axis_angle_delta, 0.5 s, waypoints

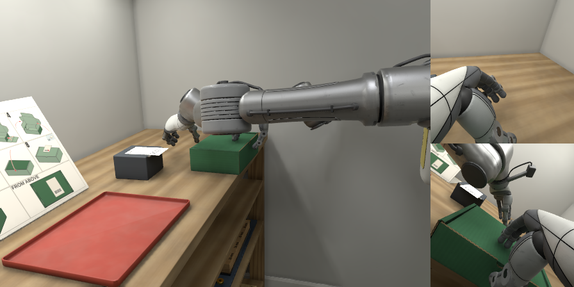R 643 -62 927, 38 10 -92, 89 23 39, 53, tips 13 16 134, 25 86 135, 7 84 135, -11 87 131. L 860 -19 923, 14 -63 -77, -97 -23 0, 65, tips 12 -10 134, 25 -91 135, 6 -91 135, -12 -92 131. Base. Camera 87 921 1226, 55 -79 -26, -83 -56 -4

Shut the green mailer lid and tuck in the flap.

right position: 1.4 0.3 0.0; rotation: 0.27 -0.96 -0.03 7.9; gripper: 5.4; thumb: 0.0 0.0 0.0; index: 0.0 0.0 0.0; middle: -0.1 0.1 0.1; ring: 0.0 0.0 0.0
left position: 0.7 4.0 4.0; rotation: 0.80 -0.50 0.33 10.6; gripper: 3.4; thumb: 0.3 -1.6 0.0; index: 0.0 1.4 0.0; middle: 0.0 1.4 0.0; ring: 0.0 1.5 0.0
base: 0.0 0.0 0.0
